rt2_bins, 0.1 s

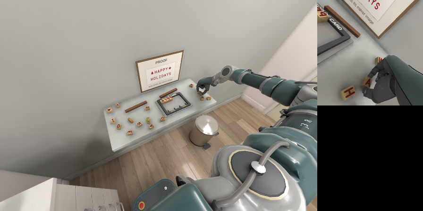R 456 -572 873, 0 0 -100, 99 17 0, 11, tips 15 29 125, 15 67 125, 6 44 74, -10 40 66, -22 40 59. Camera 119 -44 1383, 56 -31 -77, -49 -87 0

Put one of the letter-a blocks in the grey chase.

0 128 128 131 128 128 128 235 128 129 127 128 127 127 128 128 128 128 128 128 128 128 128
